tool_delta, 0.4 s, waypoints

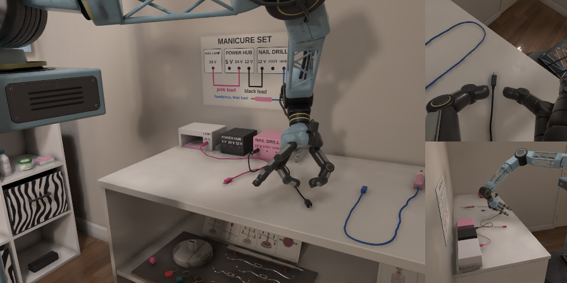R 236 373 852, -5 80 -59, -99 -10 -6, 24, tips 0 -25 158, 30 125 157, 0 23 160, -30 125 157. Base. Camera 420, -1 27 96, 100 4 0

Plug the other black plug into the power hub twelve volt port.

R499494545499500501499t500500500i500499500m500500500r500501499 B500500500
